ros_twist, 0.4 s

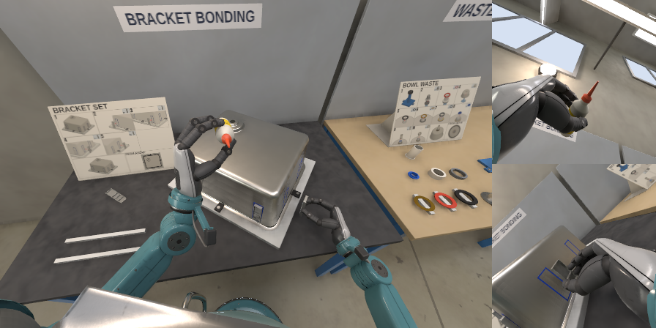R 446 -135 869, 34 94 -6, 94 -34 1, 21, tips 15 28 124, 21 64 126, 4 65 125. L 401 106 1171, 77 -59 26, -12 -52 -85, 30, tips 16 -23 124, 21 -67 125, 4 -68 126. Base. Head 10 48. Camera 137 13 1387, 66 11 -74, 17 -99 0

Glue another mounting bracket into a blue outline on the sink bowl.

right_twist: {linear: {x: 0.011, y: 0.034, z: -0.004}, angular: {x: 0.00, y: 0.02, z: 0.00}}
right_gripper: {position: 0.006}
right_thumb: {thumb_x: 0.000, thumb_y: 0.000, thumb_z: 0.000}
right_index: {index_x: 0.000, index_y: 0.000, index_z: 0.000}
right_middle: {middle_x: 0.000, middle_y: 0.000, middle_z: 0.000}
left_twist: {linear: {x: 0.000, y: 0.000, z: 0.000}, angular: {x: 0.00, y: 0.00, z: 0.00}}
left_gripper: {position: 0.015}
left_thumb: {thumb_x: 0.000, thumb_y: 0.000, thumb_z: 0.000}
left_index: {index_x: 0.000, index_y: 0.000, index_z: 0.000}
left_middle: {middle_x: 0.000, middle_y: 0.000, middle_z: 0.000}
cmd_vel: {linear: {x: 0.000, y: 0.000}, angular: {z: 0.000}}
head: {pan: 0.00, tilt: 0.00}
